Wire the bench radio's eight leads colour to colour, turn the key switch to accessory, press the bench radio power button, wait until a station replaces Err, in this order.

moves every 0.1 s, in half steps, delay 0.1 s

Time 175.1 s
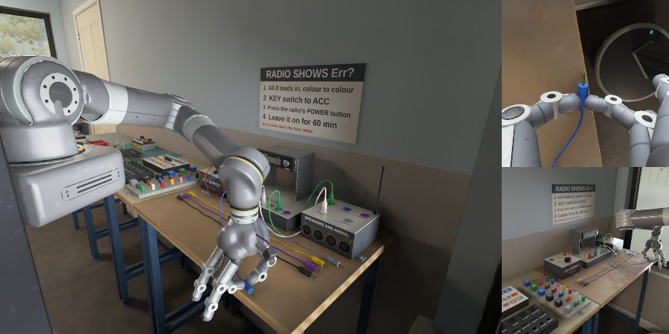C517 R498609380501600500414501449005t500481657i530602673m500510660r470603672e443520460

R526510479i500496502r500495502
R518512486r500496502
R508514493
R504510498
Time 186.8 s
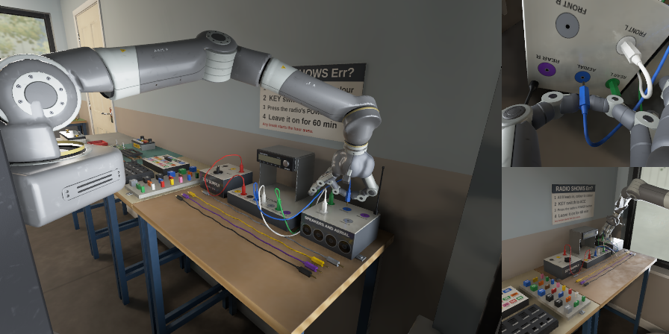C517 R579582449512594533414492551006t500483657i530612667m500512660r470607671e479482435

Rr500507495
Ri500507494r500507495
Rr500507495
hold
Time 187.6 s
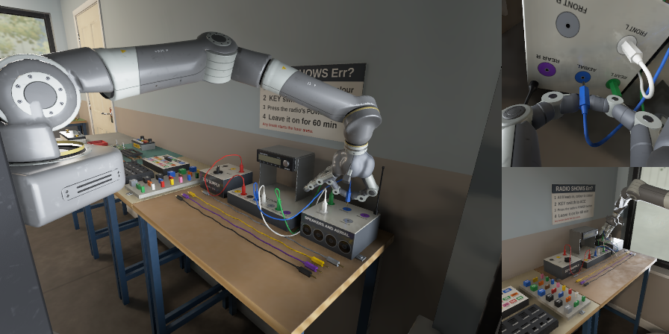C517 R579583449511595530414493551006t500483657i530626656m500512660r470616664e479484435

R500508503497500500500
R500508497
R500508497
R500510500
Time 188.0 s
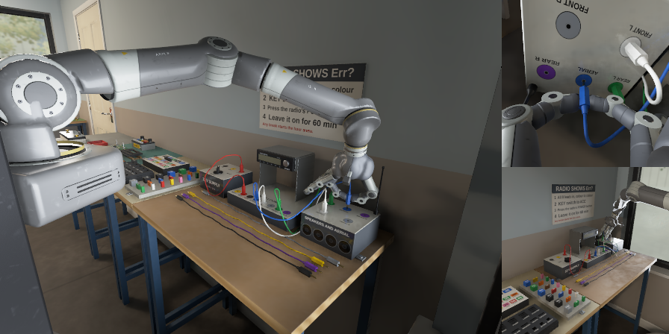C517 R580585449511595529414494551006t500483657i530626656m500512660r470617664e479486435

R500510500
hold
R500502500
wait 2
R500508500
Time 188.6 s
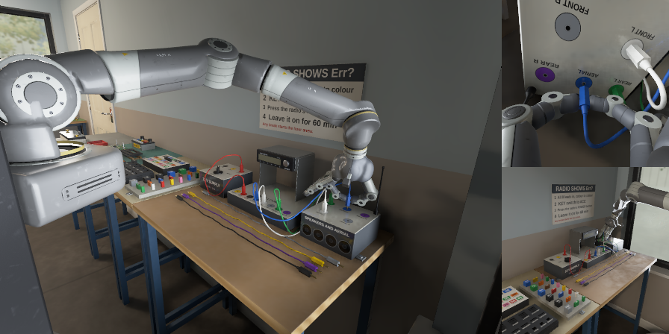C517 R579586449511595529414494551006t500483657i530626656m500512660r470617664e479486435

R500516500
R500520500
R500524500
R500522500
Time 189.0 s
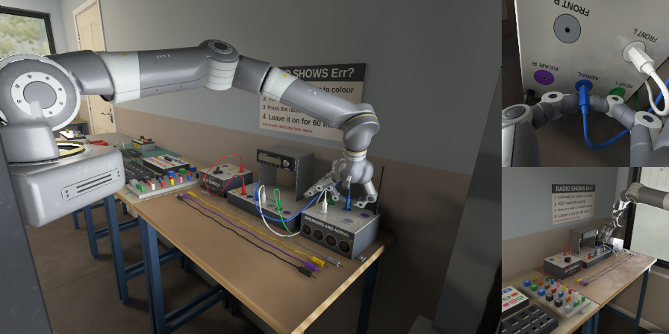C517 R579588449511595529414494551006t500483657i530626656m500512660r470617664e480488435

R500528500
R500534500
R500536500
hold
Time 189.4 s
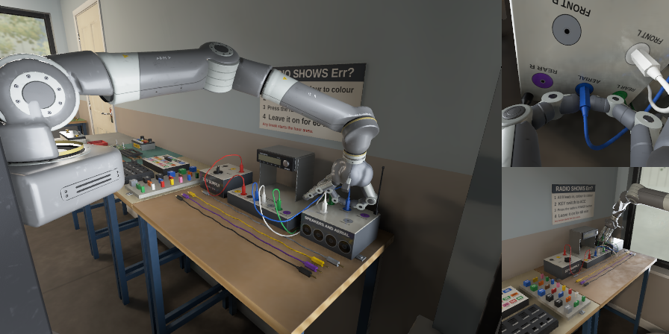C517 R580590449511595529414494551006t500483656i530626655m500513659r470617664e480489435

hold
R498522499t500491502i500498502m500508500r500506495
R498514499t500480502m500523500r500507494
R498502499t500470507i500498502m500536507r500508492
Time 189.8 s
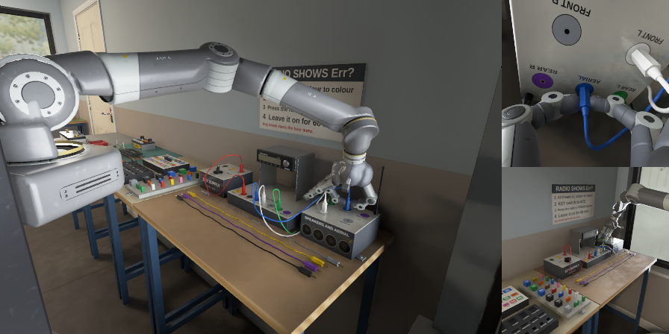C517 R579590449511595529414494551010t500481656i530626656m500514658r470620662e480489435

R499484502t500472513i500498502m500536511r500507493
R495472506t500482512m500532511r500506493
R492466507t500493507m500525508r500505494
R488448509t500501503i500501500m500519506r500502498
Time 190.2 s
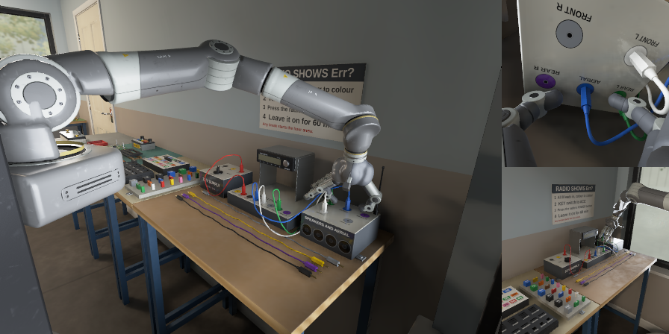C517 R579587448510595529414494551072t500452668i530624658m500548669r470624658e479485435

R478428509t500504500m500514504
R467412507t500505499m500505502r500501499
R462408494m500496501r500502498
R454422478497494500500t500502499m500491500r500504496
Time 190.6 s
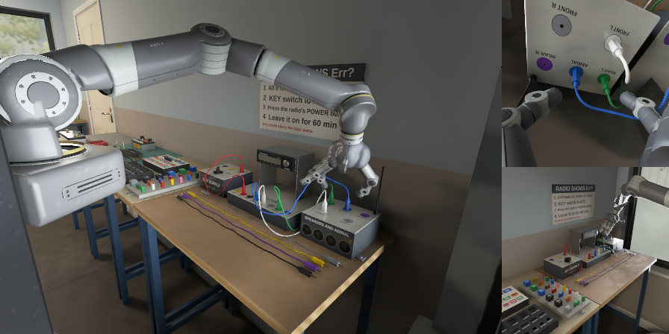C517 R574571449511595529414494551084t500455670i530624658m500563675r470622659e471471438

R445444460496484499500t500500499i500501499m500484498r500504496
R436480439493472500500t500499500m500485497e467464507
R430508416490464500500m500489498e476480509
R428522410490462500500i500502498e481488508
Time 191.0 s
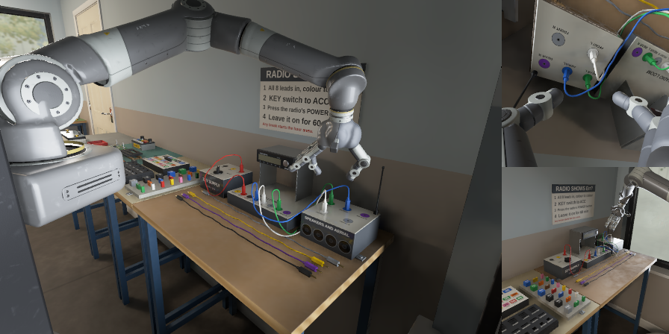C517 R560562438508596527407497537068t500455670i530623658m500547673r470622660e463462440

R427526408488460499500
R426528406488460499500
R428526410488460499500m500499500
R434530415488458499500
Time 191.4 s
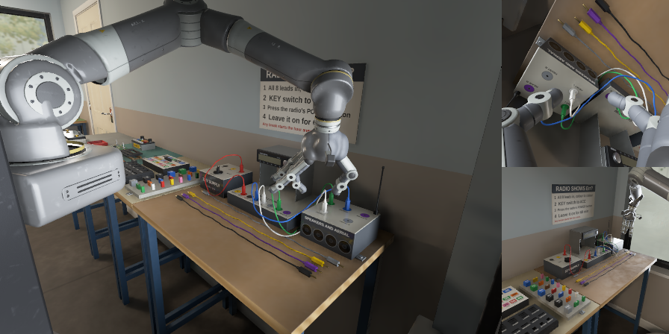C517 R546566420503597522401501512065t500455670i530623659m500543672r470622660e460461441

R444534425487454497500e495524516
R457540442485450496500e497538523
R468546456485448496500e499544524
R478550463485448496500e500550523
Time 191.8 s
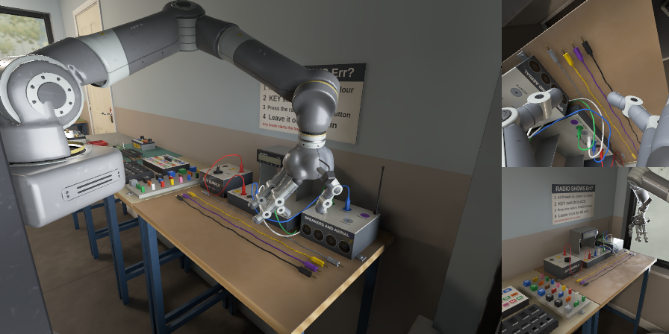C517 R534574404500599514403503476065t500455670i530623659m500543672r470622660e459464444

R483552467485450496500e500556523
R488564473487456497500
R497576480490464497500
R507580485494476498500
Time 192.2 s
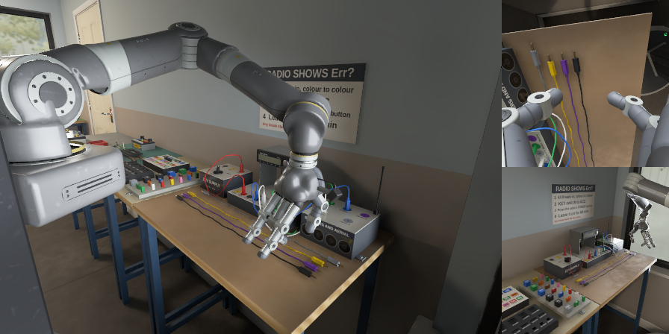C517 R530588395499600503421501439065t500455670i530623659m500543672r470622660e460480450

R510570490496486499500
R506542495
hold
hold
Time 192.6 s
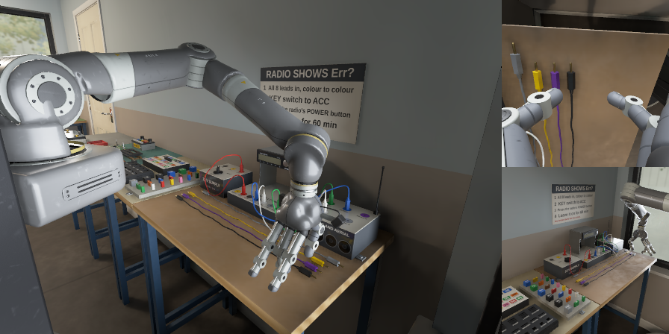C517 R531601394499600500427499431065t500455670i530623659m500543672r470622660e463487449

R498498499
hold
hold
R497520498500498500500
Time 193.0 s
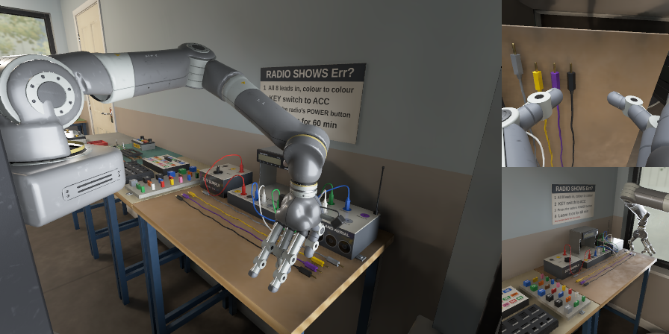C517 R531601394499600500427500431065t500455670i530623659m500543672r470622660e463487450

R495538494500496500500
R496540495
R497530498501498498500
R495518496500500497500
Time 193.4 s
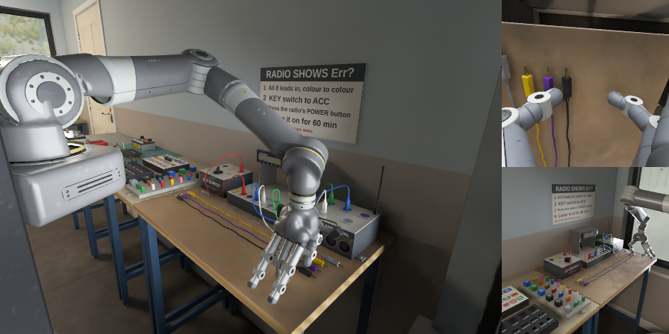C517 R530608393500600500429500430065t500455670i530623659m500543672r470622660e465492449

R492510494500504500500
R484506488500508500500
R476504482500512500500t500501500
R475502483499512502500t500502500
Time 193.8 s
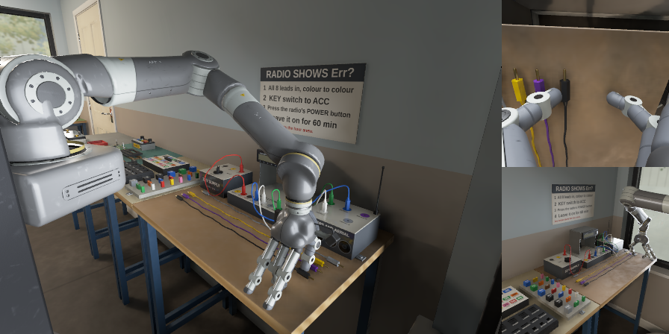C517 R527609390501600500425501434064t500454670i530623659m500541672r470622660e465491449

R480500487499510502500
R492498497500506500500
R503496502500504500500
hold
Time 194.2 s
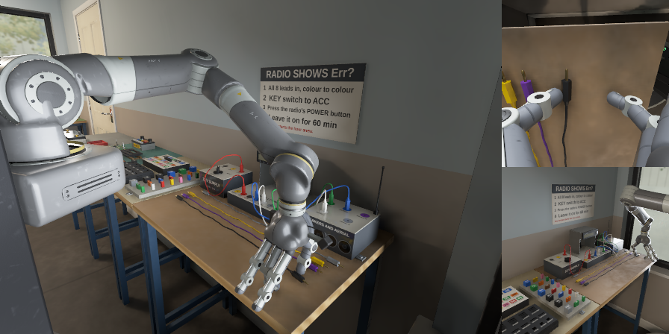C517 R525609389500600500422500438063t500455670i530623659m500542672r470622660e464490449

R503498502
R502500501
hold
Rt500502498i500502498m500496494r500503497
R503500502t500505492m500495492
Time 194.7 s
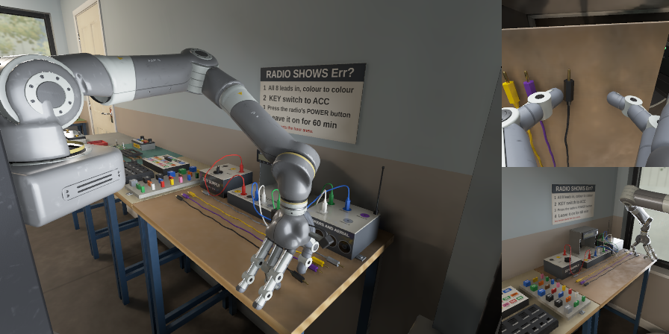C517 R526609389500600500421500438063t500456670i530623659m500542672r470622660e464490449

R506500505500502500500m500496492
R506500505t500503494m500496493
R505500506500502500500m500496495
R504504505500502500500t500501498m500495497
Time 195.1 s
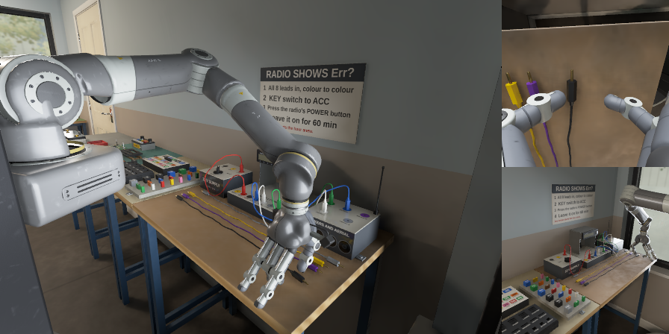C517 R527609390500600500421500439050t500462662i530622659m500535662r470621660e465490449

R505508504500502500500t500501497m500496499
R506508502t500502498m500495500
R505508504t500503499m500495500
R502508504t500504500m500495500
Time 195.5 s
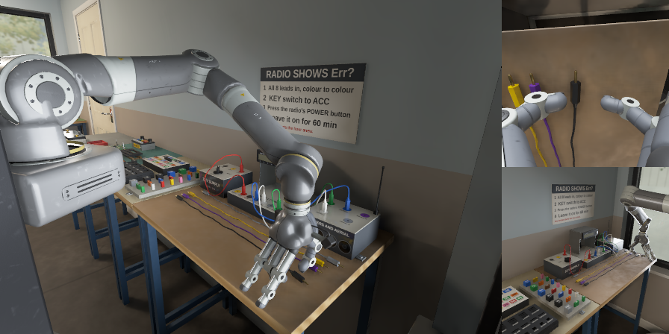C517 R528611391500600500420500440043t500463658i530622659m500530660r470621660e465492449

R504508505t500504500m500495500
R505508504m500495500
R505508504t500506500m500495500
R505508504m500495500
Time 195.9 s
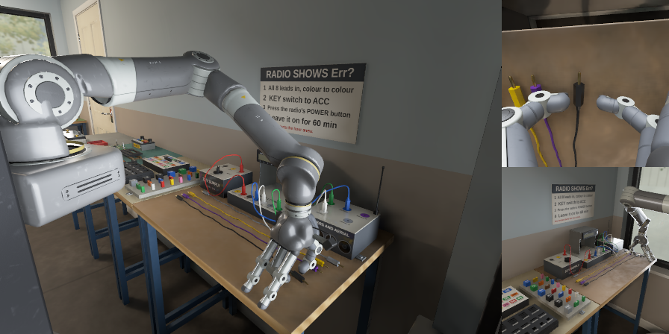C517 R529612392501600500420501440033t500468657i530622659m500524660r470621660e466492449

R504508505t500505501m500495500
R504508505t500504500m500495500
R505504504t500504500m500495500
R505502504t500504500m500495500
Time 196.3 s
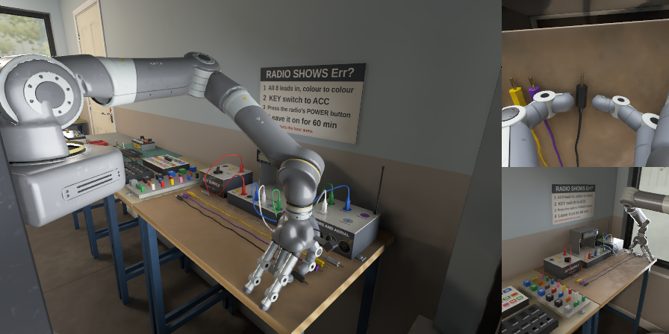C517 R530613393500600500420500440022t500473658i530622659m500519660r470621660e466493449

R505502504t500504500m500495500
Rt500504500m500495500
R503500502t500504500m500495500
Rt500504500m500495500
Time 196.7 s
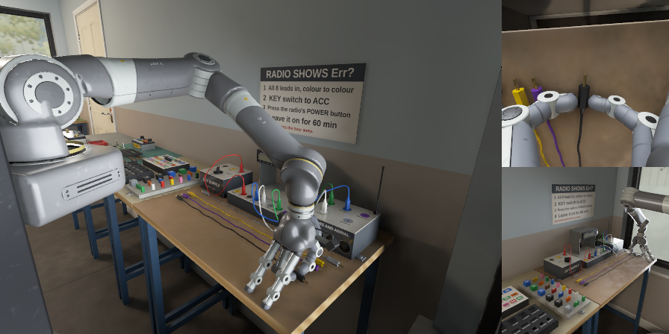C517 R531613393500600500420500440011t500478658i530622659m500513660r470621660e466493448

Rt500500499m500499500
Rt500501499i500501499m500496498r500502499
Rt500502498i500498502m500496497r500499501
Rt500504498i500496503m500494497r500496503
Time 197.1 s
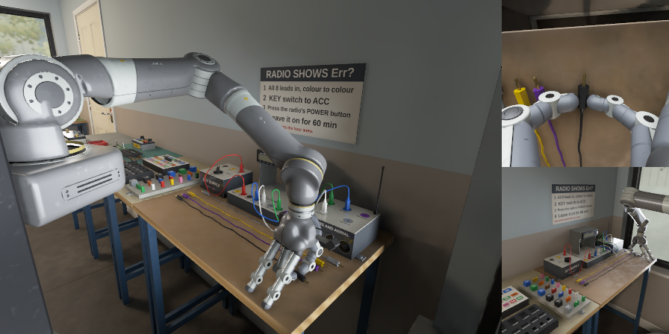C517 R531613393500600500420500440010t500479658i530622660m500512660r470621660e466493448

R498498499t500504499i500496503m500495498r500495504
R494494495i500496503r500495504
R483490489i500498502r500494505
R472486481500502500500t500503499m500496498r500495504
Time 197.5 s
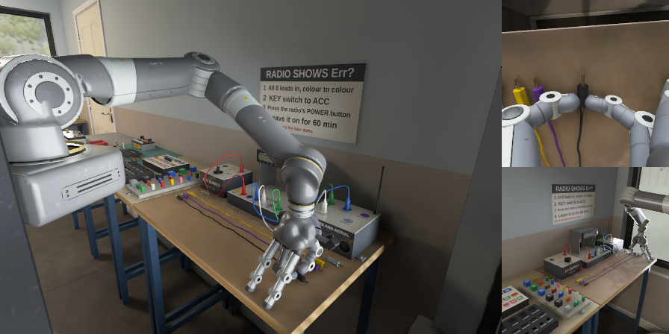C517 R530612393500600500420500440006t500480657i530615665m500510659r470617663e465492449

R454484465i500501499r500497502
R438486450501504498500t500504499m500494498r500499500e493488502
R427492437i500498501m500494497r500498501e501494498
R424498434502504501500t500505498i500494504m500493496r500494504e510498493
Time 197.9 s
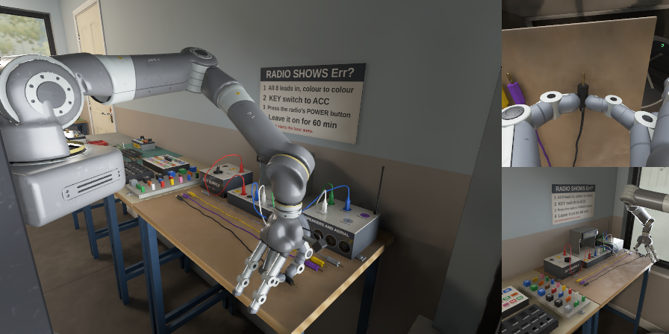C517 R518609384501600500419501442005t500481658i530614665m500510660r470613666e464489449

R433506446500504503500t500505498i500492505m500491496r500492505
R447514464499504502500i500492505r500492505
R468518486i500492505r500493504
R487518497i500492504r500493504
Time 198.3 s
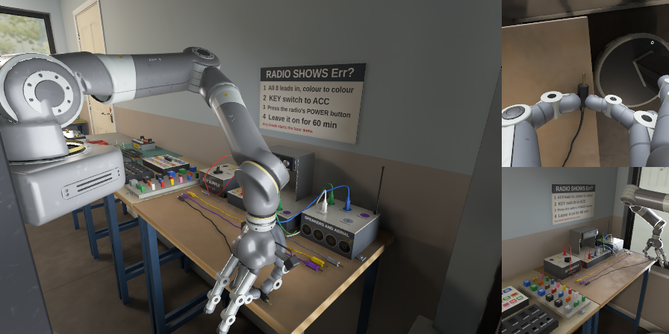C517 R505611374500600500417500444005t500481658i530606671m500510661r470605672e466491448

R497512500
Ri500495502r500496502
Ri500495502r500497501
hold
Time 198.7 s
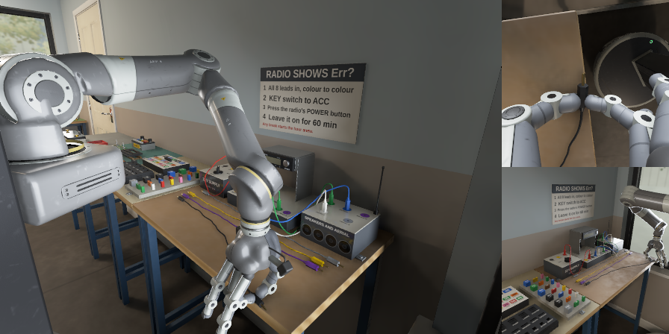C517 R504612374500600500417500444005t500481658i530598675m500509660r470598675e466491448

Rt500504499i500498501m500494497
Rt500501500i500501500m500498499r500501500
R497504500t500499500i500503499m500501500
R496506499501500498500t500498500i500502499m500502500
R496506499504500495500t500496500m500504501
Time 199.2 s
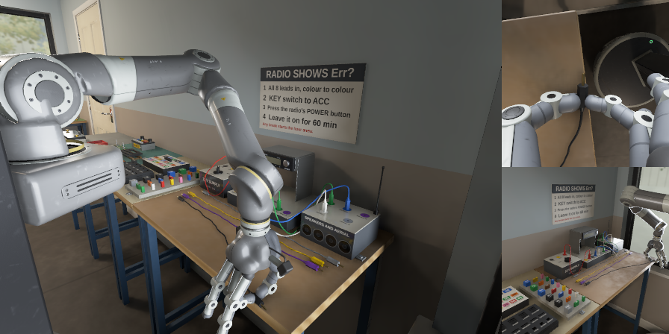C517 R504612374500600500417501444006t500480658i530598675m500510660r470598675e466491448

R496508499510500487500t500495500m500505500
R496510499517500478500i500513493m500508500r500513492
R498508499520500470500t500497501i500519489m500506500r500516490
R500508500523500467500i500518488r500516490
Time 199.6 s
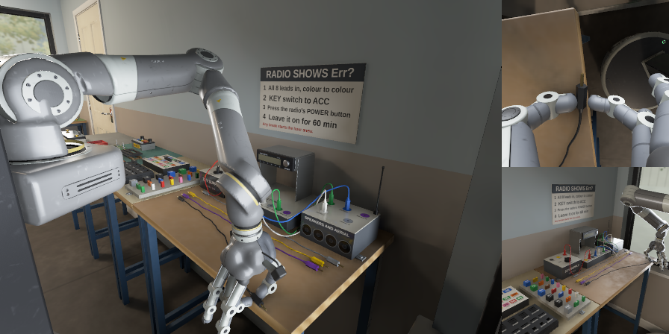C517 R504614374510599507418513445015t500476657i530601674m500515660r470600674e469490446

R500508500523500467500i500513490r500515489
R502508501519500472500i500509492r500511491
R502506501511500483500i500507495
Rr500504496
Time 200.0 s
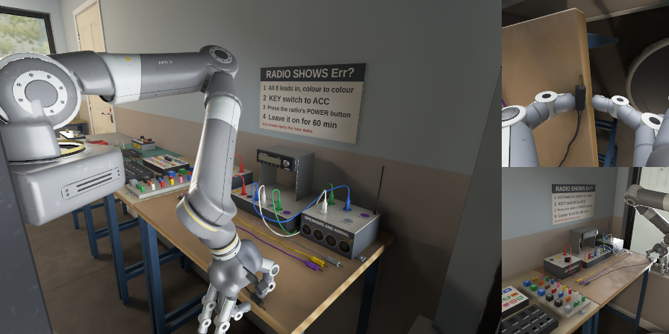C517 R504615374534591523425541449020t500475657i530622659m500518660r470621660e480491436

hold
hold
Rt500501501m500495500
Rr500501500
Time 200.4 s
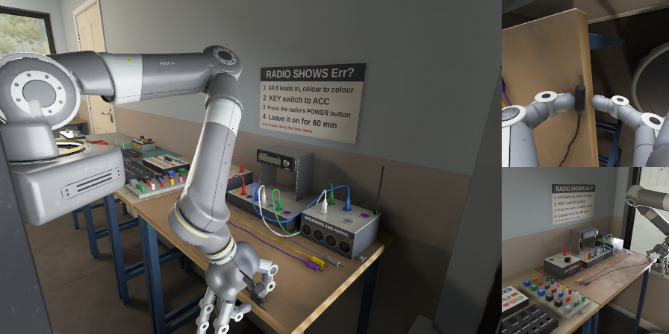C517 R504615374536590524425543449020t500475657i530624657m500518660r470624657e480491435

Rm500495500
Rm500495500
Ri500501499m500498500
R502502501t500503499i500499501m500496498r500498501
Rt500506498i500493506m500492495r500495504
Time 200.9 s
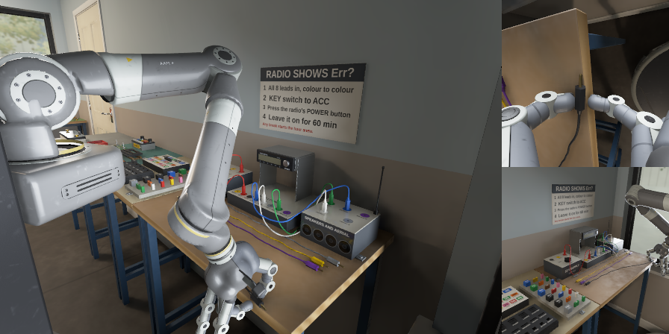C517 R504615374535590524425543449015t500475658i530624657m500513661r470625657e481491435

Rt500508496m500489493r500493506
R502496501t500507497i500492506r500492506
R499488502t500507498i500492506m500489494r500492506
R495480504498488506500i500492506m500490495r500492506
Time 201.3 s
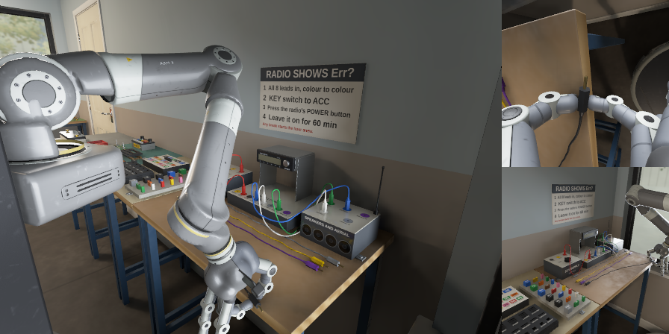C517 R504614374535591524425542449008t500479656i530615665m500511659r470615664e480490435

R487478507493472512500i500492505m500490495r500492505
R479482511488456519500t500505499i500492505m500490495r500492505e465514536
R472486514485444523500i500492505r500492505e456528544
R468488516485436526500t500506498i500492505r500492505e454530548
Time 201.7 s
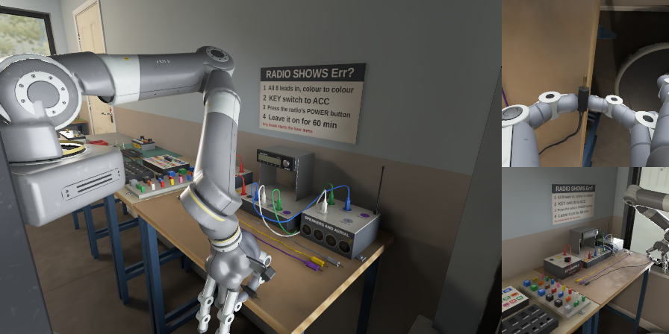C517 R499610376515596524440528425008t500479657i530606671m500511659r470606670e473492443

R468488516484434528500i500493504r500492505e449534547
R467492517484436528500r500493504e442544546
R463498519484436528500e435548549
R454506520484434528500i500498501m500489495
